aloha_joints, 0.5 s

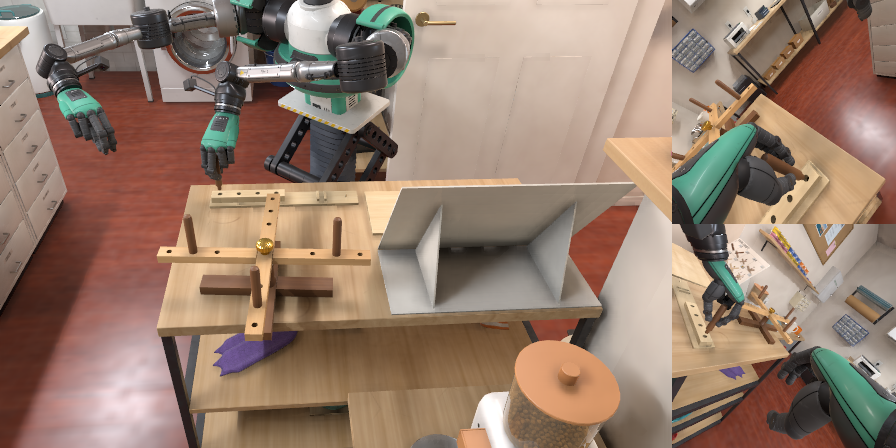R joints 92 38 -78 57 134 -69 -71, 632 -141 154, 6 34 -94, 17 93 34, 44, tips 15 17 125, 24 77 125, 6 77 125, -10 40 66, -21 39 59. L joints 113 27 -108 115 63 -89 115, 475 46 88, 0 0 -100, -91 -41 0, 9, tips 15 -35 124, 24 -58 125, 6 -59 125, -10 -40 58, -22 -40 53. Torso joints 231. Base. Camera 1159 911 757, -64 -48 -61, -62 79 3
[1.971, 0.473, -1.893, 2.012, 1.095, -1.546, 2.002, 0.09, 0.015, -0.035, 0.124, 0.024, -0.058, 0.125, 0.006, -0.059, 0.125, -0.010, -0.040, 0.058, -0.022, -0.040, 0.053, 1.597, 0.663, -1.367, 0.990, 2.337, -1.203, -1.231, 0.46, 0.015, 0.017, 0.125, 0.024, 0.077, 0.125, 0.006, 0.077, 0.125, -0.010, 0.040, 0.066, -0.021, 0.039, 0.059, 0.231, 0.000, 0.000, 0.000]

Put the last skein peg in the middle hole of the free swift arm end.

[2.041, 0.613, -1.892, 2.070, 1.124, -1.538, 1.914, 0.00, 0.016, -0.041, 0.122, 0.023, -0.052, 0.123, 0.006, -0.056, 0.124, -0.010, -0.042, 0.056, -0.022, -0.041, 0.051, 1.596, 0.662, -1.368, 0.990, 2.336, -1.202, -1.231, 0.46, 0.015, 0.017, 0.125, 0.024, 0.077, 0.125, 0.006, 0.077, 0.125, -0.010, 0.040, 0.066, -0.021, 0.039, 0.059, 0.231, 0.000, 0.000, 0.000]
